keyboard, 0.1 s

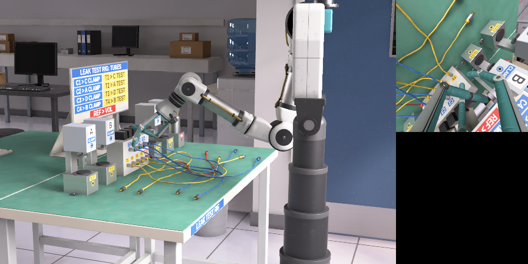R -216 437 2096, -65 76 7, -75 -65 8, 49, tips 0 53 154, 17 10 199, -17 10 199. Base. Camera 562, 0 18 98, 100 0 0

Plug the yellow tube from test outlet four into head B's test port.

> a2 s8 q4
